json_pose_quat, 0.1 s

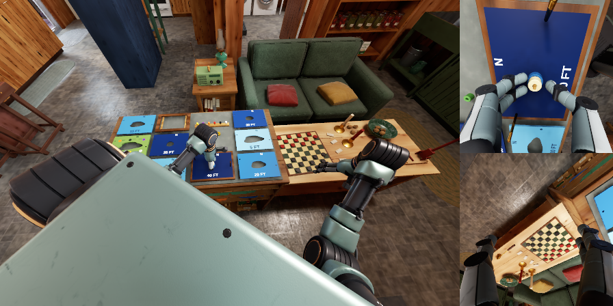R 544 -196 176, 16 0 -99, 0 100 0, 126, tips 0 -75 146, 12 74 147, -12 74 147. L 379 314 55, 0 0 -100, -81 -59 0, 29, tips 0 24 145, 12 -22 146, -12 -22 147. Base. Head 32 58. Camera 111 37 757, 45 28 -85, 53 -85 0
{"right": {"position": [0.544, -0.196, 0.176], "rotation": [0.078, 0.000, 0.997, 0.000], "gripper": 0.126, "thumb": [0.000, -0.075, 0.146], "index": [0.012, 0.074, 0.147], "middle": [-0.012, 0.074, 0.147]}, "left": {"position": [0.379, 0.314, 0.055], "rotation": [0.000, 0.891, -0.453, 0.000], "gripper": 0.029, "thumb": [0.000, 0.024, 0.145], "index": [0.012, -0.022, 0.146], "middle": [-0.012, -0.022, 0.147]}, "base": [0.000, 0.000, 0.000], "head": [0.560, 1.014]}

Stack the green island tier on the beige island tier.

{"right": {"position": [0.544, -0.195, 0.176]}, "left": {"position": [0.379, 0.315, 0.070], "thumb": [0.000, 0.023, 0.145], "index": [0.012, -0.023, 0.146], "middle": [-0.012, -0.023, 0.147]}}
